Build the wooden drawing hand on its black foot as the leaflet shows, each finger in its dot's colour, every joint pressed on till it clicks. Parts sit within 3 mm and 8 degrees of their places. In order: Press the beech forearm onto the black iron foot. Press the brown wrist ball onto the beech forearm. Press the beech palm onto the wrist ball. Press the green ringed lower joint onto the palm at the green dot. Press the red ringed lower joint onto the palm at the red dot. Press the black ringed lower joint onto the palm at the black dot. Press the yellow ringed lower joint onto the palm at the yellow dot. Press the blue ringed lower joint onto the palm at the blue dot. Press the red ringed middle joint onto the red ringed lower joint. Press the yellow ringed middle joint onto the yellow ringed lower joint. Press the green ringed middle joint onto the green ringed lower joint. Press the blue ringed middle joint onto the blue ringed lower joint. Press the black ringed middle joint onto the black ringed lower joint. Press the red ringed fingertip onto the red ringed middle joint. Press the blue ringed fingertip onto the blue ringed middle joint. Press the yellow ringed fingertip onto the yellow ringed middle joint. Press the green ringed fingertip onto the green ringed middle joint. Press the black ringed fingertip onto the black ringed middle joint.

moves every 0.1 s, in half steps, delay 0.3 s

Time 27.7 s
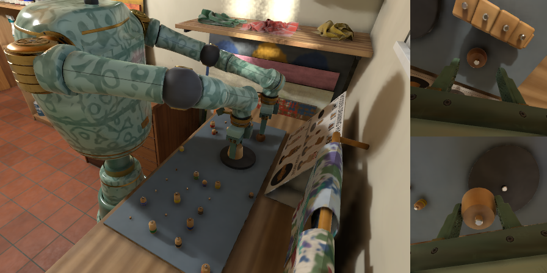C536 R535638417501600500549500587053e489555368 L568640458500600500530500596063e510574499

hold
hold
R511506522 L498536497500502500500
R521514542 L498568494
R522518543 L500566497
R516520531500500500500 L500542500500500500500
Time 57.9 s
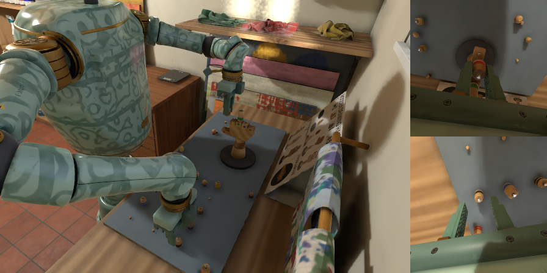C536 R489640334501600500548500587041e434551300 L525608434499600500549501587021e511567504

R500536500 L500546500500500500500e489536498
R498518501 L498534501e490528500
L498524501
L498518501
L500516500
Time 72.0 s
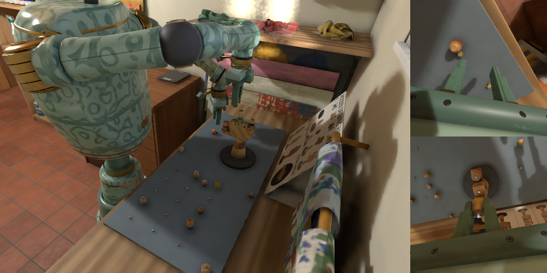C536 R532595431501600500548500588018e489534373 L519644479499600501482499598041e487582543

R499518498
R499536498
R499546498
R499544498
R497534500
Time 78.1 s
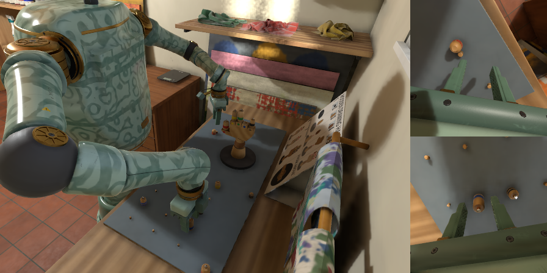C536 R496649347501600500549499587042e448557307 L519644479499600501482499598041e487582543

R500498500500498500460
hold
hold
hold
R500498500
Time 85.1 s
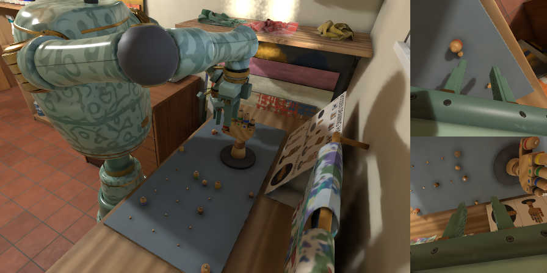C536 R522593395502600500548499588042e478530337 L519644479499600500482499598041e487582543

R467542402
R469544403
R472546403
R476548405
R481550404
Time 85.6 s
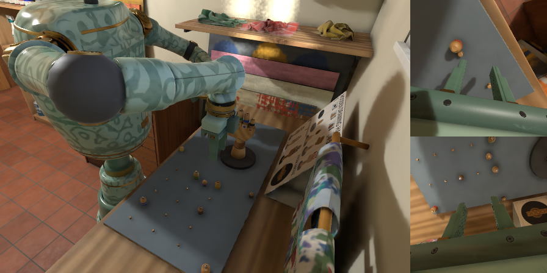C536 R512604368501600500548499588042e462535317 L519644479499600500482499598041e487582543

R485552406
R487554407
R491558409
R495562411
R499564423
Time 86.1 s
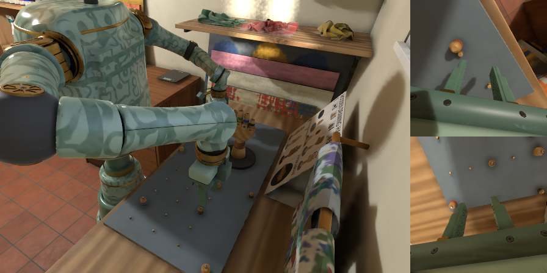C536 R506619340501600501548499588042e445544305 L519644479499600501482499598041e487582543

R502566433499502498500
R503556455
R502544476
R501524492
R500508497
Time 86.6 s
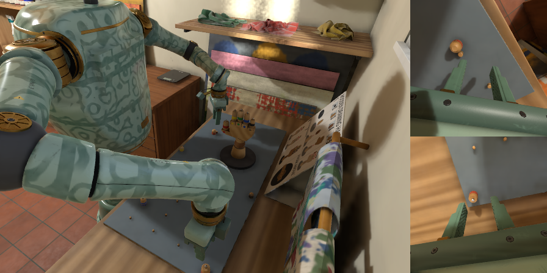C536 R506635320501600501548499588042e442550303 L519644479499600501482499598041e487582543

hold
hold
hold
hold
R501498502
hold
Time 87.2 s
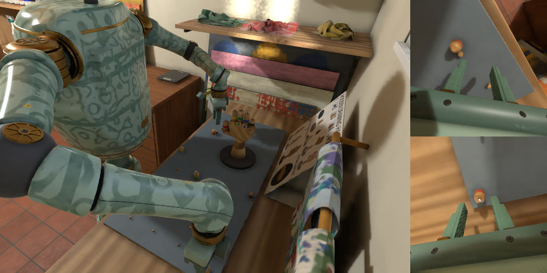C536 R507641316501600500549499587042e443553304 L519644479499600501482499598041e487582543

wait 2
R500526503
R500552503
R498552501
R500536500
R498518501
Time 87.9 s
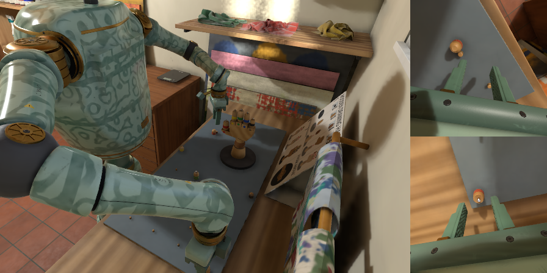C536 R507643316501600500549499587042e444554304 L519644479500600501482499598041e487582543

hold
hold
R499498498500500500460
R499498498500500500460
R500500500500500500461
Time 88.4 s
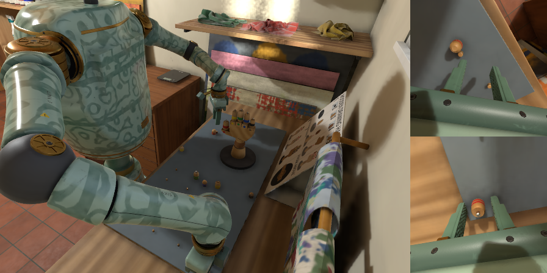C536 R507652317501600500549499587042e446558306 L519644479499600501482499598041e487582543

hold
R500496500
R500484500
R500466503
R495446514
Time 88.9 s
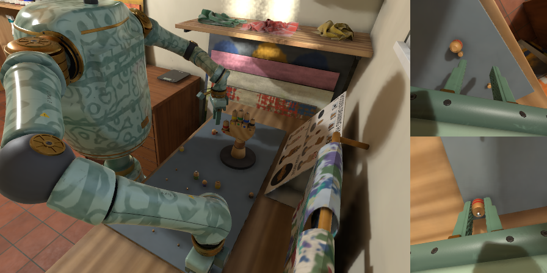C536 R507652317501600500549499587020e446558306 L519644479499600501482499598041e487582543

R493432530
R490428550
R487432570
R490438583
R492446589
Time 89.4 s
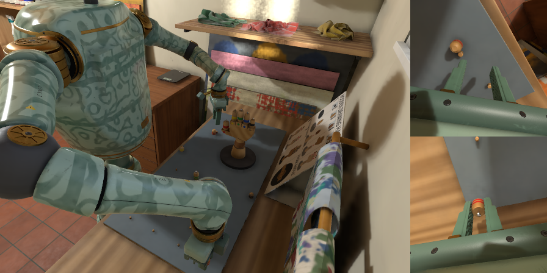C536 R506641320502600500549499587020e443553304 L519644479499600501482499598041e487582543

R494452592e531474514
R495456594
R498458597
R502462599
R505466599
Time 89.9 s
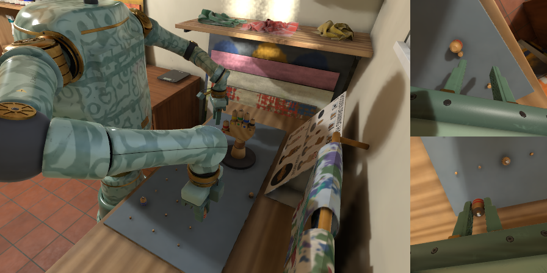C536 R503625341502600500549500587020e445546305 L519644479499600501482499598041e487582543

R508466597
R512468596
R513470598
R516472598
R521472597
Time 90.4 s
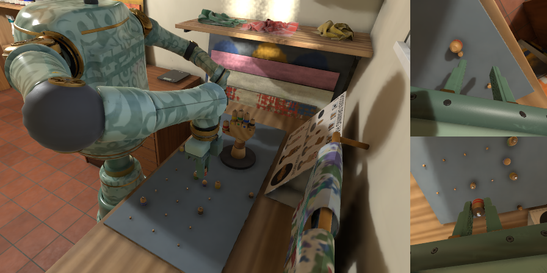C536 R504615368501600500549500587020e459541314 L519644479499600501482499598041e487582543

R523474598502498499500
R525476596
R528476594
R533476593
R535478594
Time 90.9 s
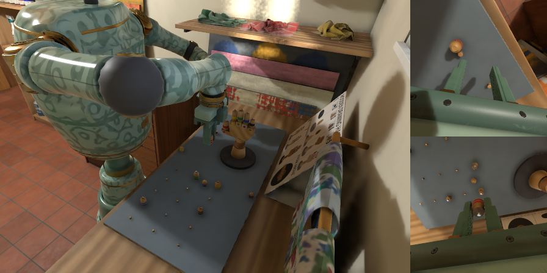C536 R509607394501600499548500588020e476538332 L519644479499600501482499598041e487582543

R539480591
R541482584
R539484576
R535488559
R527492540
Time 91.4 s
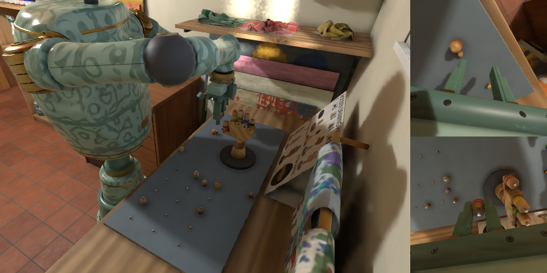C536 R518601420500600500548500588020e486535356 L519644479499600501482499598041e487582543

R514496519
hold
hold
hold
hold
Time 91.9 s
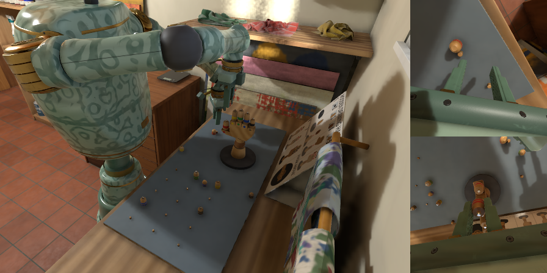C536 R525598435501600500548500588020e489535372 L519644479499600501482499598041e487582543

R500500500
R500512500
R497534500
R497550500
R500554500500498500500
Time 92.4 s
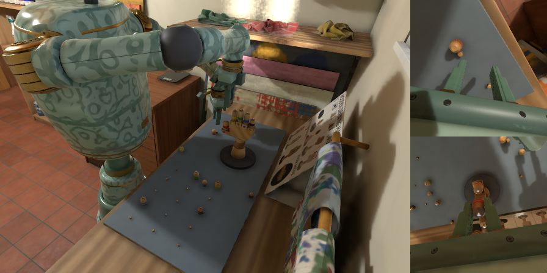C536 R526599435501600500548499588020e489535372 L519644479499600501482499598041e487582543

R500546500
R497530500500500500500
R497520500
R499518498
R500518500
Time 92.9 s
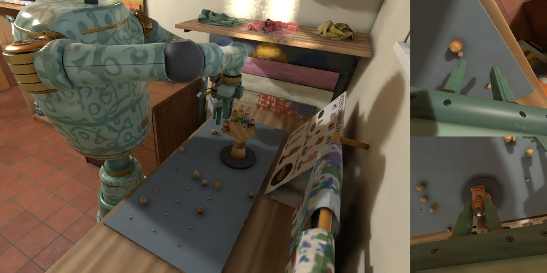C536 R525612435501600500548500588020e490543373 L519644479499600501482499598041e487582543

R500522500
R499522498
hold
hold
R499508498
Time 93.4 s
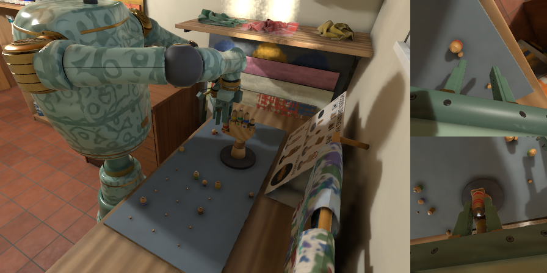C536 R526615435501600500548499588020e490545373 L519644479500600501482499598041e487582543

R499502498500500503521
hold
R498500501500500500500
hold
R500494500
R500484500
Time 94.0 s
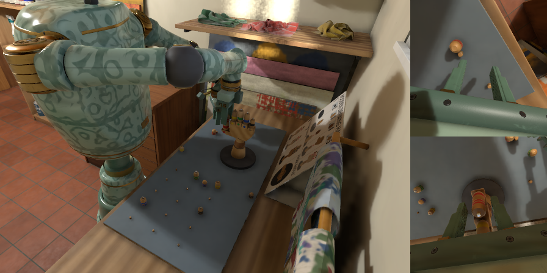C536 R526615435500600500548500588041e490545373 L519645479499600501482499598041e487582543

R499468498
R491448494
R479438486
R458456461e491474442
R441488439
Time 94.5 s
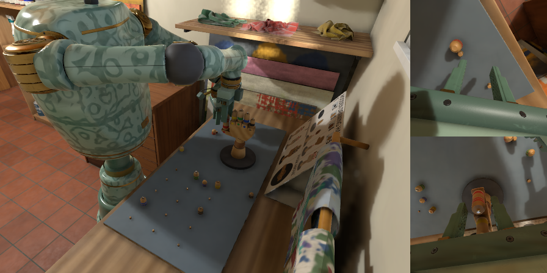C536 R526611435500600500548500588041e490543373 L519644479499600501482499598041e487582543

R442514423
R452532416
R468544414
R482552413
R496558415
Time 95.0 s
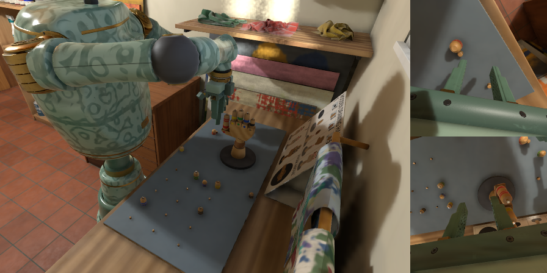C536 R513605420501600500548499588041e486538352 L519644479499600501482499598041e487582543

R507564420
R516566428500502500500
R522570433
R523574445
R522572459
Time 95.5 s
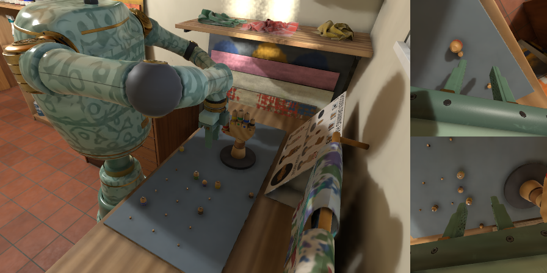C536 R511619400500600500548499588041e480544337 L519644479499600501482499598041e487582543

R515560476
R506546491
R500526497
hold
hold
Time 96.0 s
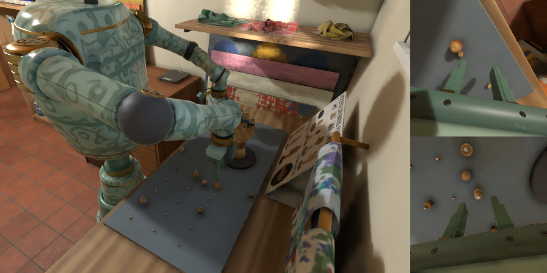C536 R517638387500600501548499588041e477555333 L519644479499600501482499598041e487582543

hold
R498524501
R498550501
R498550501
R500536500
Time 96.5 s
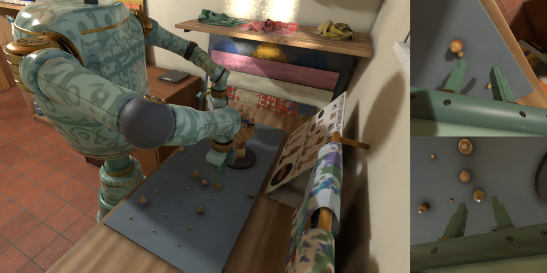C536 R518643386501600500549499587041e477558334 L519644479500600501482499598041e487582543

R499520498499498498500
hold
R498498501500500500500
R498498501500500500460
hold
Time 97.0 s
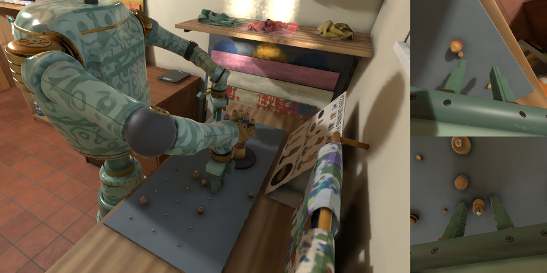C536 R518652386501600500548500588041e478563336 L519644479499600501482499598041e487582543

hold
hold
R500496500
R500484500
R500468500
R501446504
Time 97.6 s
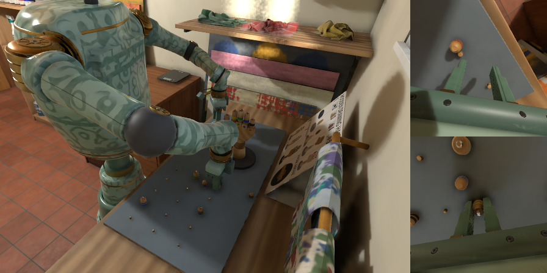C536 R518651386501600500548500588017e478563336 L519644479499600501482499598041e487582543

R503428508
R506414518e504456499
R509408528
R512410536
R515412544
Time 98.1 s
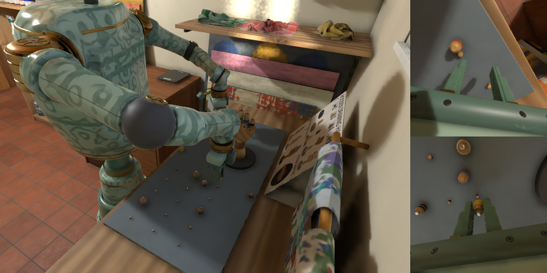C536 R518640387501600500548499588018e478556334 L519644479499600501482499598041e487582543

R516418551
R518420557
R520426563
R523432568
R525438574
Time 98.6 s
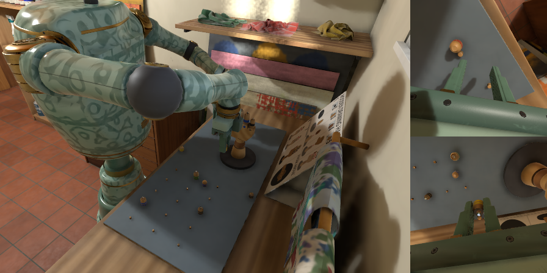C536 R522614399501600500548500588017e482541342 L519644479499600501482499598041e487582543

R526444578
R526456578
R524466575
R519478561
R514488545
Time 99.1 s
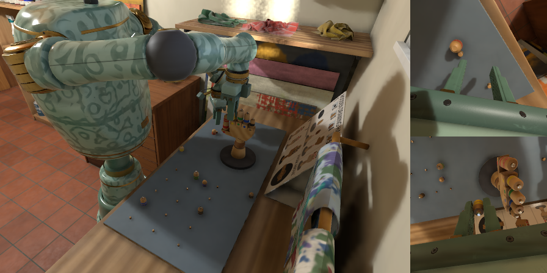C536 R528597419500600500548500588017e487533362 L519644479499600501482499598041e487582543

R508494524
hold
hold
hold
hold
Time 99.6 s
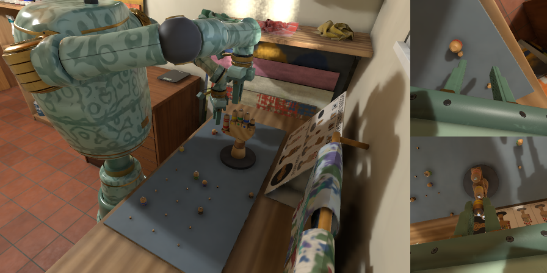C536 R532593431501600500548500588017e488532374 L519644479499600501482499598041e487582543

hold
R499500498
hold
R499500498
hold
hold
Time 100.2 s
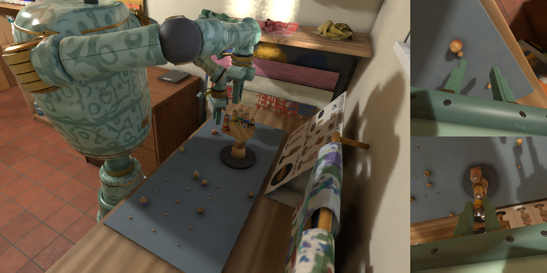C536 R532593431501600500548500588017e488532373 L519644479499600501482499598041e487582543

R498516501
R497530502501500502500
R497530500
R499524498
R499518498
R498516501
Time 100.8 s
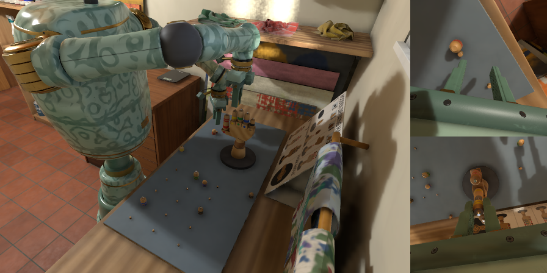C536 R532598431500600500548500588017e489535373 L519644479499600501482499598041e487582543

R497520500
R499524498
hold
hold
R500510500
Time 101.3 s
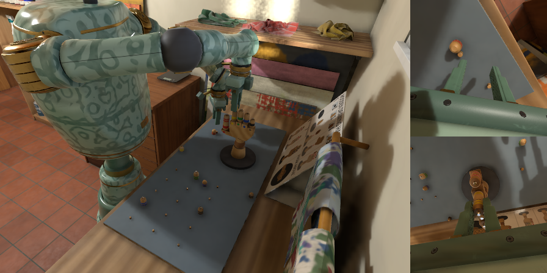C536 R532601431501600500548499588017e489537373 L519644479500600501482499598041e487582543

R500504500500500500524
hold
R499502498
hold
hold
hold
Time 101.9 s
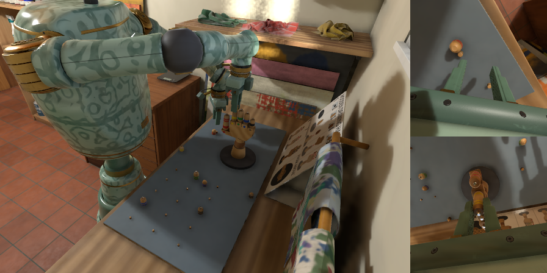C536 R532601431501600501548499588017e489537373 L519644479499600501482499598041e487582543

R498496501
R498482501
R499464498
R494444492
R482434483
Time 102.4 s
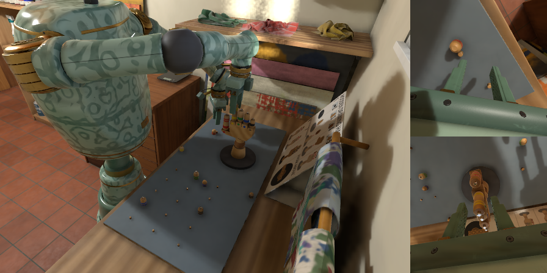C536 R532601431501600500548499588041e489537373 L519644479499600501482499598041e487582543

R459458458e489474443
R437494437
R434530429
R435552434
R439568439
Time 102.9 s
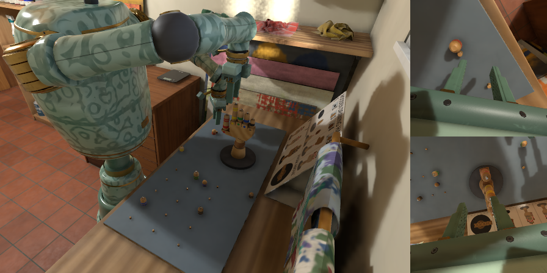C536 R524590423501600500548499588041e486529360 L519644479499600500482499598041e487582543

R443578445
R447584450
R453586455
R459590458
R462594463
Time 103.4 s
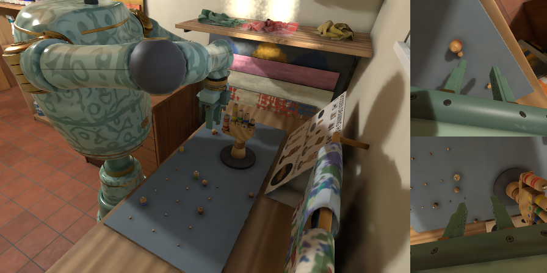C536 R510606408501600501548499588041e482536343 L519644479499600500482499598041e487582543

R470592470
R476586478
R485570486
R492550493
R495528496
